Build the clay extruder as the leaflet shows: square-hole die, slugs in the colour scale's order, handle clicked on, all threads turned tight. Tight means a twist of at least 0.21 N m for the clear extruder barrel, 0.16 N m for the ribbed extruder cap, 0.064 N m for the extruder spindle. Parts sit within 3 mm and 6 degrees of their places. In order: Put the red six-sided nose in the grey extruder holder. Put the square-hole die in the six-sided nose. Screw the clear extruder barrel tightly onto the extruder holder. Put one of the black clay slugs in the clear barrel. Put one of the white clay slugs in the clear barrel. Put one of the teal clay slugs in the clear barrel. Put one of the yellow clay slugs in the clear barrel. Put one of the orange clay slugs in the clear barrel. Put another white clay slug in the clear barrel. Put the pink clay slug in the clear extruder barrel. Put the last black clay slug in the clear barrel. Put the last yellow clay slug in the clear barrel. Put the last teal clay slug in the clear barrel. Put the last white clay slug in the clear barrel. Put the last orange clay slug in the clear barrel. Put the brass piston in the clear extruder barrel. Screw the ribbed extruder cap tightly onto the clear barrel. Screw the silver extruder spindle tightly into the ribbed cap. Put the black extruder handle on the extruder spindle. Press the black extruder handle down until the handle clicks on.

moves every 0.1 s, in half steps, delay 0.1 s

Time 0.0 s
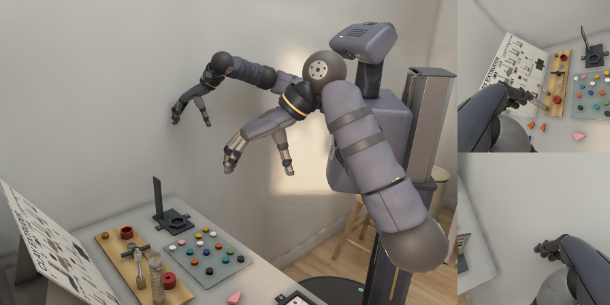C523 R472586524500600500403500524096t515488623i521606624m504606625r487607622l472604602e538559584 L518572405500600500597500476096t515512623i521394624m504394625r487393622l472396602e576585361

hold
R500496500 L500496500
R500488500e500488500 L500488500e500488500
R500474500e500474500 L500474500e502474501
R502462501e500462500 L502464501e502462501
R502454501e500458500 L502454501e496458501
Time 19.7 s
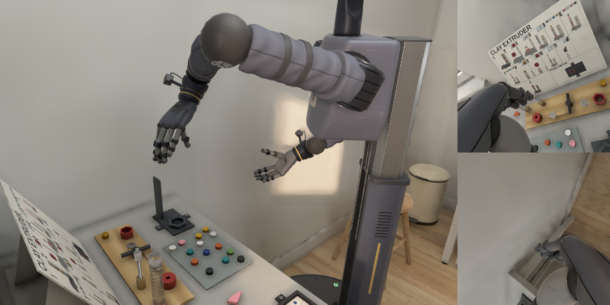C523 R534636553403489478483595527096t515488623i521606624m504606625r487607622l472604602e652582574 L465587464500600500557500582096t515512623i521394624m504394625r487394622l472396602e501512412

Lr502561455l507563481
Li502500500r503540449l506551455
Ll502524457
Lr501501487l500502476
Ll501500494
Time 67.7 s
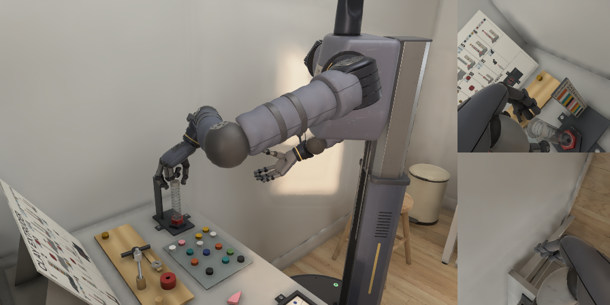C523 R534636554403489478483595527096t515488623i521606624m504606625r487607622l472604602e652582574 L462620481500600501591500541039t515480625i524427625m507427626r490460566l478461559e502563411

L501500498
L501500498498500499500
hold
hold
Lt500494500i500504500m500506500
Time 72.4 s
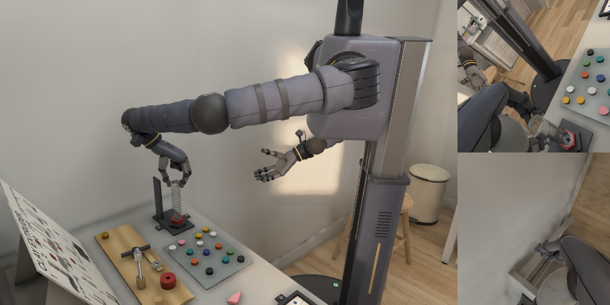C523 R534636553403489478483595527096t515488623i521606624m504606625r487607622l472604602e652582574 L462620481500600499400500491020t515471624i523434626m506438625r490458556l478458551e493553434

L500500500500502500500t500493498i500505499m500503499r500499500
Lt500499500i500501500m500501500r500500499
Lt500501500i500499500m500499500r500501500
L500500500500492500500t500502500i499497500m500497500r500501500
L500500500500456500500t500503500i500496500m500496500e504496464
L500500500502418501500t500507500i500493500m500491500r500500502l500501501
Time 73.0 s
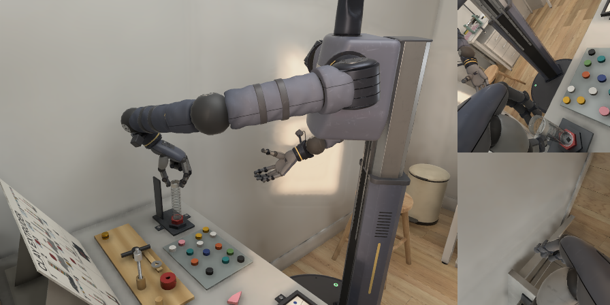C523 R534636554403489478483595527096t515488623i521606624m504606625r487607622l472604602e652582574 L462620482500600499401500486024t515473624i523432626m506436625r490459556l478458551e493553434

L499500497502400501500t500507500i500495500m500491500r500501505l500501503
L502500496500396500500l500501503e529502399
L500498500500394500500t500502500l501501506
L499498502502394501500r500500502e540490404
L500498500502394501500r500500502
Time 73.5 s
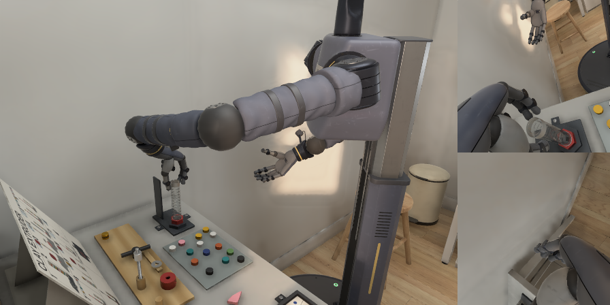C523 R534636553403489478483595527096t515488623i521606624m504606625r487607622l472604602e652582574 L462621481500600499452499412039t515480624i523426626m506427625r490460561l479460556e499553411

L500498500502398501500r500500502l500500502e533462432
L500496500502416501500r500500502
L500498500502434501500r500500502e508454479
L499500502500444500500r500500502l500501501
L499500502500446500500r500500502
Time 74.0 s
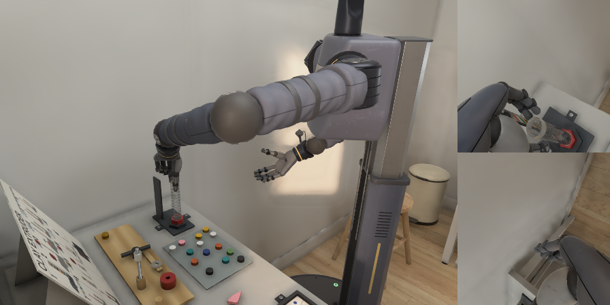C523 R534636553403488478483595527096t515488623i521606624m504606625r487607622l472604602e652582574 L462621481500600499528499404039t515480624i523426626m506427625r490460564l479460559e506544396

L502500501500446500500e506496492
L502498501500446500500e512532484
Re501500498 L500500500500444500500e516556485
L496500498500436500500e512558494
L496500498499424502500
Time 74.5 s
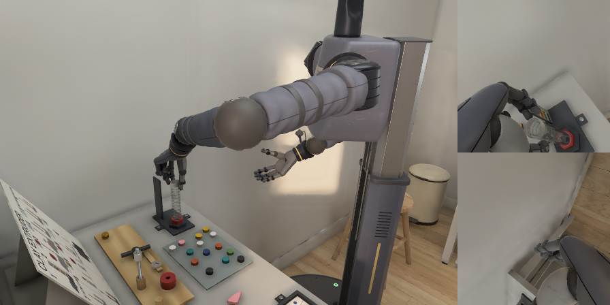C523 R534636553403489478483595527096t515488623i521606624m504606625r487607622l472604602e652582575 L462620481501600499571499430039t515480624i523426626m506427625r490460566l478461560e508546393

L498500499499412502500
L497498501501404503500
L499500502499398502500e469536565
L500500500500396500500
L500500500498404499500
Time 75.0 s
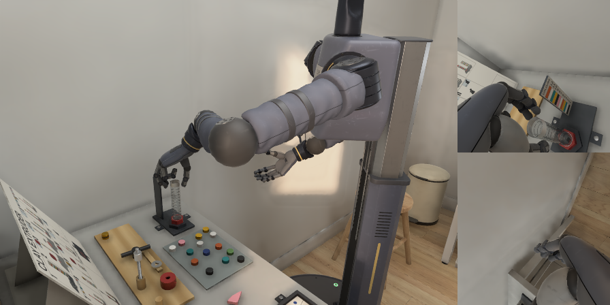C523 R534636553403489478483595527096t515488623i521606624m504606625r487607622l472604602e652582574 L462620481500600500600500508039t515480624i523426626m506427625r490460566l478461560e505558402

L502502501498442499500
hold
L501500498
L501500498498500499500
hold
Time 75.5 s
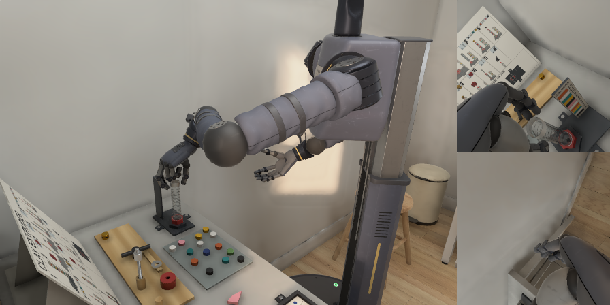C523 R534636553403489478483595527096t515488623i521606624m504606625r487607622l472604602e652582574 L462620481500600500591500542039t515480624i523426626m506427625r490460566l478461560e501563412

L499500502
Lt500495500i500506499m500504500
hold
Lt500495500i500506500m500504500
Lt500496500i500504500m500504500
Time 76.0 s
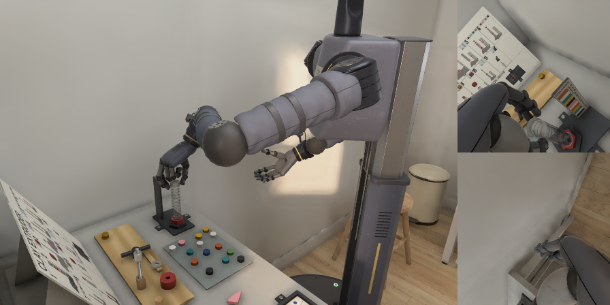C523 R534636553403489478483595527096t515488623i521606624m504606625r487607622l472604602e652582574 L462620481500600500591500542030t515476624i523431625m506430625r490460566l478461560e501563413

Lt500496500i500504500m500504500
Lt500496500i500505500m500504500
Lt500496500i500504500m500504500
Lt500501500i500499500m500504500
Lt500497499i500502499m500501500
Lt501491498i500504499m500502499r500500499l501499498
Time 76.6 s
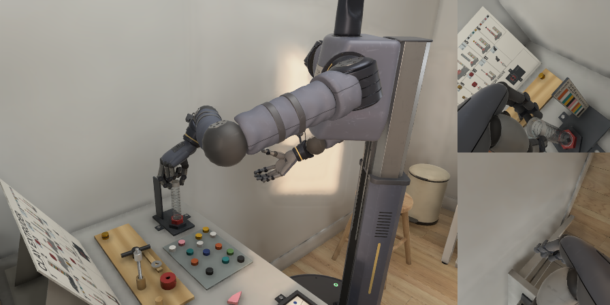C523 R534636553403489478483595527096t515488623i521606624m504606625r487607622l472604602e652582574 L462620481500600500591500542024t515474625i524435625m506435625r490460566l478461560e501563413

Lt502485496i499507498m500504498r500500497
Lt501489497i499505499m500503498l501499497
L500500500500510500500i499506499m500504499r500500497
L500500500500546500500t501490498r500500497l500500498e510478460
L500500500500584500500m500505499l500500498
L501500498500602500500t500489498i499507498m500505498r500500497l500500498e531462422
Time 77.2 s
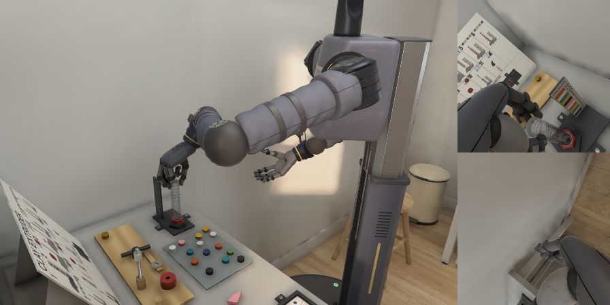C523 R534636554403489478483595527096t515488623i521606624m504606625r487607622l472604602e652582574 L462620481500600499596500528021t515472624i524436626m506435625r490460562l479460556e502561409

L503500499501604498500t500487497m500505498r500500497l500499498
L502500501503600499500t500486496i499508497m500506497l500499498
L499500502502594501500r500499497l500499498e515452465
L500500500502582501500m500505498l500499498
L500500500503568499500l500499498
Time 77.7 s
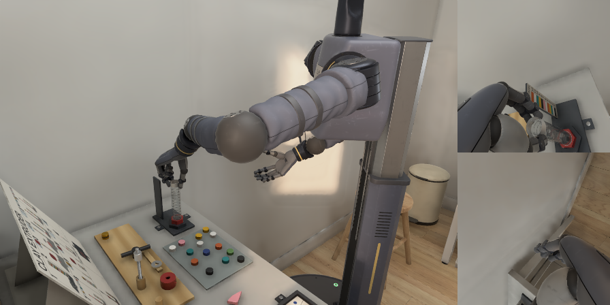C523 R534636553403489478483595527096t515488623i521606624m504606625r487607622l472604602e652582574 L462621481500600499581499441020t516472624i524437625m506436625r491460558l479459553e508551394

L500500500501562498500r499499499
L497500501500560500500
L497500501500558500500
L500500500500560500500r500498499e490512515
L502500501502562501500
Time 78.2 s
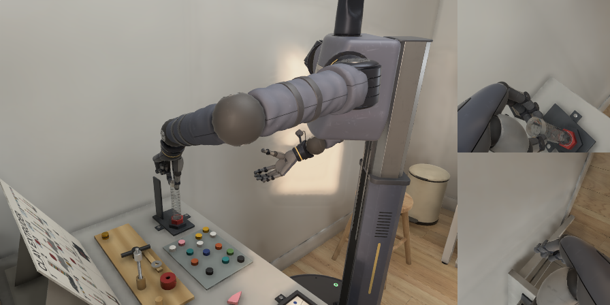C523 R534636553403489478483595527096t515488623i521606624m504606625r487607622l472604602e652582574 L462621481501600499535499406020t516471624i524436625m506436625r490458556l478458551e507545395

L502500501502570501500
L502500501500582500500e476530546
L502500501500594500500
L501500503500600500500
L502500501500604500500e459508594
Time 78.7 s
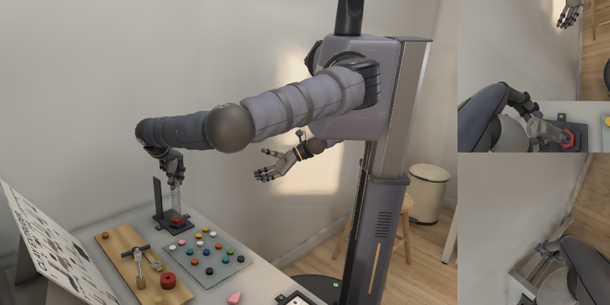C523 R534636553403489478483595527096t515488623i521606624m504606625r487607622l472604602e652582574 L462621481500600499466499406020t516471624i524436625m506436625r490457556l478458551e502552404

L500500500500604500500
L500500500498604499500
L501500498498606499500e478496600
L501500498497582501500
L498500499497540501500
